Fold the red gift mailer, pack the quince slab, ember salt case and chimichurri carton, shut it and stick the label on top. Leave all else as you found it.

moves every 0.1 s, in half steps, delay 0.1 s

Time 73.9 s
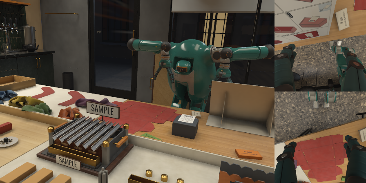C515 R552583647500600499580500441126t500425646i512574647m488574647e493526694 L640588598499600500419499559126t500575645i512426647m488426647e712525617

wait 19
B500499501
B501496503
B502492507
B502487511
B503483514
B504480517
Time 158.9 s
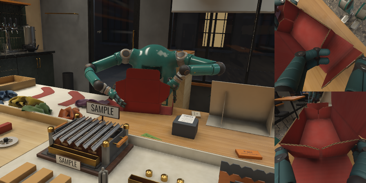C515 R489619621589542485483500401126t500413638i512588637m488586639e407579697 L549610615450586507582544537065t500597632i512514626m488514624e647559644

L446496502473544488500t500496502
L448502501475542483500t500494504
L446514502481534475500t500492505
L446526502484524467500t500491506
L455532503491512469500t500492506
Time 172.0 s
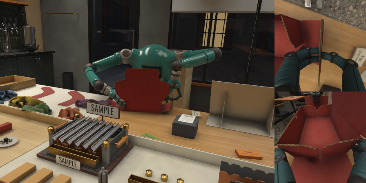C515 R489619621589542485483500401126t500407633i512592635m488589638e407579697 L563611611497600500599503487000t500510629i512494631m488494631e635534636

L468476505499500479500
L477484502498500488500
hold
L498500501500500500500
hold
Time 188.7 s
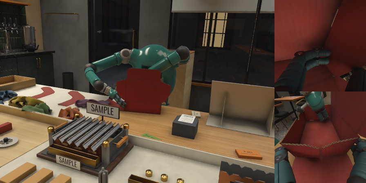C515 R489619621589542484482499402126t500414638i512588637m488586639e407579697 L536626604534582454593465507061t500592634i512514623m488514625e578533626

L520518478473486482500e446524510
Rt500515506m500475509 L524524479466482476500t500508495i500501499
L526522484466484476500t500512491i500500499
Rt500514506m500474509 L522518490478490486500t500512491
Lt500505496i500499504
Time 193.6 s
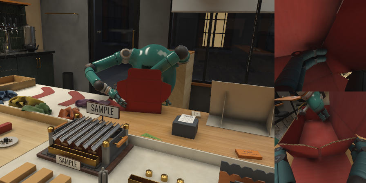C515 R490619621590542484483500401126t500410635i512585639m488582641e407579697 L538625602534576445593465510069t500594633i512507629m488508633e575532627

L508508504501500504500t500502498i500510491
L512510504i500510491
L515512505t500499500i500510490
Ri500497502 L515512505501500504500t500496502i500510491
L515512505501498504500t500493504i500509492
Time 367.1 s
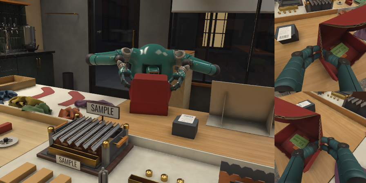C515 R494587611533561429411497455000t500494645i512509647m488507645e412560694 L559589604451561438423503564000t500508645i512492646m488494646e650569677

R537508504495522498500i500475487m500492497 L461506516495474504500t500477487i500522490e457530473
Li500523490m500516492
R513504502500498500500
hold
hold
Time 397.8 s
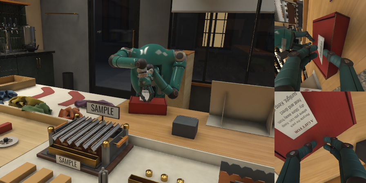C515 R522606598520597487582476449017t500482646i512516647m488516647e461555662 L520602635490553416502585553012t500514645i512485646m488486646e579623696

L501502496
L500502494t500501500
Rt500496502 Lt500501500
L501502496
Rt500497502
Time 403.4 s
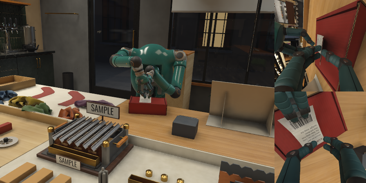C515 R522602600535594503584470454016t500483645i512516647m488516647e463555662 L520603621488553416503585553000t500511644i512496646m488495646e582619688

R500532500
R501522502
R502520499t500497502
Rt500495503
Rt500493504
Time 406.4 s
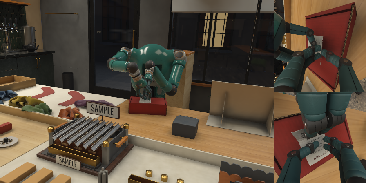C515 R522607608544588516586463465010t500489643i512516647m488516647e458561663 L520606620489576436504564576000t500511644i512496646m488496645e573613684

Rt500490504
Rt500489505
Rt500488505
Rt500487505
Rt500487505 Lt500501500i500498500m500498500
Rt500486505 Lt500501500
R503518501t500485505 Lt500499500
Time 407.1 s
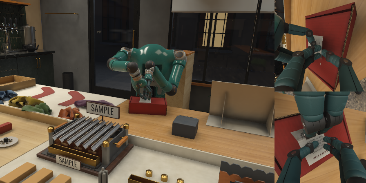C515 R522606608544588516586463465012t500487644i512516647m488516647e458561663 L520606620489576436504564576000t500511644i512495646m488495645e573613684

Rt500485505 Lt500499500i500498500m500498500
Rt500484505 Li500498500m500498500
Rt500484504 Li500498500
Rt500483504 Li500498500m500498500
Rt500483504 Li500498500m500498500
R501520502503500501500t500483505 Li500498500
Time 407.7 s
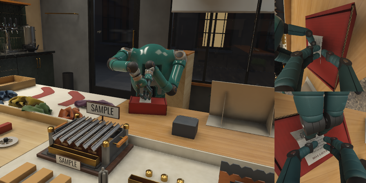C515 R522606608544588516586463465014t500485645i512516647m488516647e458561663 L520606620489576436504564577002t500511644i512492646m488492645e573613684

Rt500482505 Li500498500m500498500
Li500497500m500498500
Lm500497500
Li500497501
Li500497501m500497501
L500498500i500497501m500497501
L501496502i500497500m500497501
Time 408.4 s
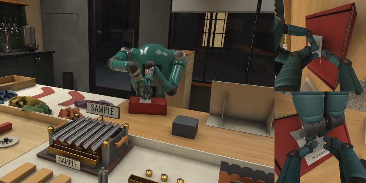C515 R523606608544588516586463465014t500484645i512516647m488516647e458561663 L520606620489576436504564576006t500511644i512488646m488488645e573613684

L501494504i500497500m500497500
L500494506i500497500m500497500
L500492506t500498499i500497501m500497500
Rt500483504 L500492506i500496500m500497500
L500490506i500497500m500497500
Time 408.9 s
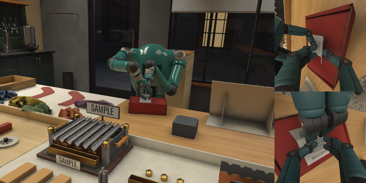C515 R523606608544588516586463465015t500484645i512516647m488516647e458561663 L520605621490577437504564577013t500514646i512483647m488484646e573613684

L500490506i500497500m500496500
L499488509i500496501m500496501
L500488511m500496501
R496522501 L500490511
Rt500485504 L500490513i500499500
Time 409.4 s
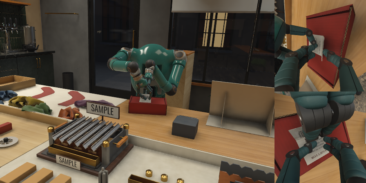C515 R523606608544588516586463465016t500483645i512516647m488516647e458561663 L520604622490577436504564577020t500515647i512478647m488478647e572613684

L498490513
Rt500486504 L498490513
L500492511
Rt500487504 Li500499499
Lm500499500
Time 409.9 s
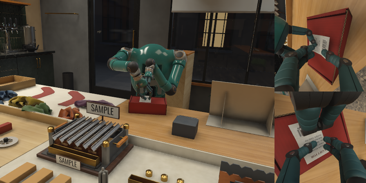C515 R523606609544588516586463465016t500483645i512516647m488516647e458561663 L520602625489576436504564576017t500511645i512478647m488477647e572613684

Li500498500
Rt500487504 Li500498500
Lm500499500
Rt500488504 L499500496
hold
L501502496
hold
Rt500488504
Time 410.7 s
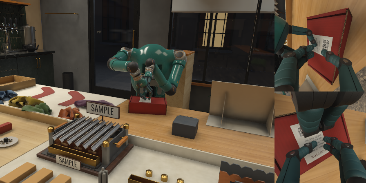C515 R522606609544588516586463465015t500483645i512516647m488516647e458561663 L520602625489576436504564576018t500511644i512475647m488476647e572613684

hold
L514492504499502503500
L538476516496508508500
Rt500488504 L559474517493518515500e543530521
L571484509488528521500e564546537
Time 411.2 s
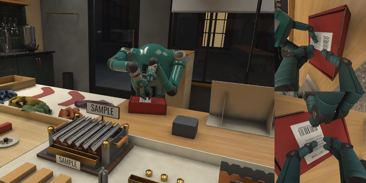C515 R522606609544588516586463465015t500484645i512516647m488516647e458561663 L525599627483574435505566575018t500511644i512475647m488476647e574614685

R499516498t500489504 L577494503485532524500
R499510498 L577496501484534527500
R499502503 L575494501484534527500
R498494511 L575494501484534527500
R499492522 L575496501484534527500
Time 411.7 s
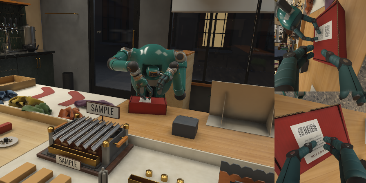C515 R523605609544588516586464465019t500480647i512516647m488516647e458561663 L545596628447557437508577563018t500511644i512475647m488476647e594626697

R502496529t500496501 L573496502484534527500
R501500534t500501500 L572498500485534529500
R502500535t500507498 L574498499485534529500e545504533
R502504529t500508497 L557496499487526524500
R501512515 L525498500493514511500
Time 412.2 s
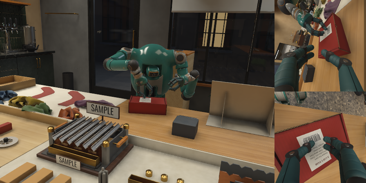C515 R523604617544588516586464465021t500478648i512516647m488516647e450562666 L565594629418531451503587549018t500511644i512475647m488476647e611629709

R499520503t500504499 L504500501499504503500
R500522500
R500520500 L498502501
Rt500498501
Rt500496502
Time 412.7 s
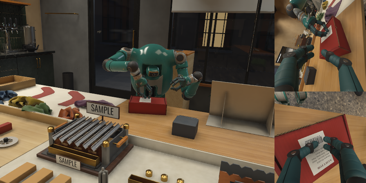C515 R522607618544588516586463465012t500487644i512516647m488516647e449564666 L566594629416527454502588547018t500511644i512475647m488476647e613629710

Rt500494502
Rt500493503
Rt500492503
Rt500492503
Rt500491503
Rt500490504
R501490497t500481503i500508500m500509500 L501500497t500516501i500498500m500498499
R497450499t500469502i500517500m500517500e497470497 L504496499t500525501i500490500m500490499
R477426500504508505500t500461498i500524500m500524500e487452498 L504492499t500530501i500482500m500481500
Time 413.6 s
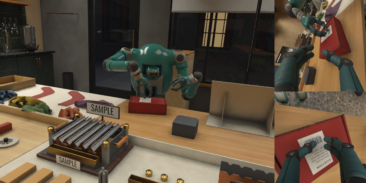C515 R523605618544588517586464465027t500476646i512519647m488520647e449564666 L566594629416527454502588547026t500518645i512474647m488475647e613629710

R448434503507520514500t500481499i500520500m500520500 L504492501
R427452504509528520500t500496499 L504494501
R420458502510530522500t500506500 L504494501
R420458502512530523500 L504494501
R421460504512530523500 L504494501
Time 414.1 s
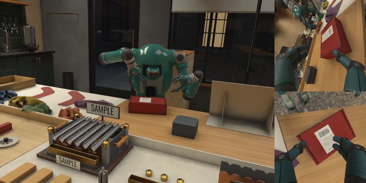C515 R506589619533593515581480445071t500454645i512542647m488542647e442552668 L567592629416527454502588547069t500543646i512458647m488457647e614629709

R423458504512530521500m500501500 L504494499
R421460504512528521500i500501500e481460513 L504494499
R439468502509522518500 L504496499
R471486502
R494500500501502504500
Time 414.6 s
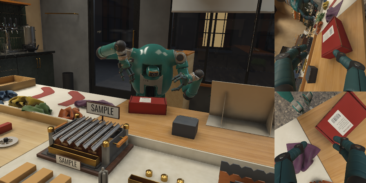C515 R487579620520597517567499426070t500455645i512543647m488543647e436542671 L568590629416527454502588547069t500543646i512457647m488457647e615628707

hold
hold
hold
L501500502
L501500504
hold
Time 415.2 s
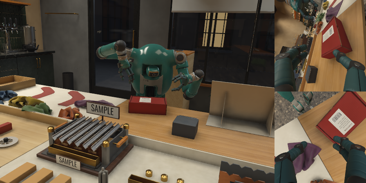C515 R487580620519597517567500426070t500455645i512543647m488543647e437542671 L569590629416527454502588547069t500543646i512457647m488457647e615628708

hold
hold
hold
hold
hold
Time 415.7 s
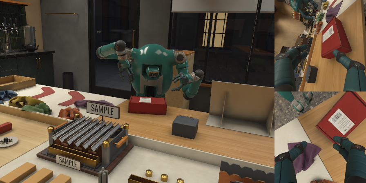C515 R487580620519597517567500426070t500455645i512543647m488543647e437542671 L569590629416527454502588547069t500543646i512457647m488457647e615628708

hold
hold
hold
hold
hold
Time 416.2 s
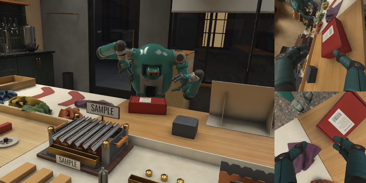C515 R487580620519597517567500426070t500455645i512543647m488543647e437542671 L569590629416527454502588547069t500543646i512457647m488457647e615628708

done
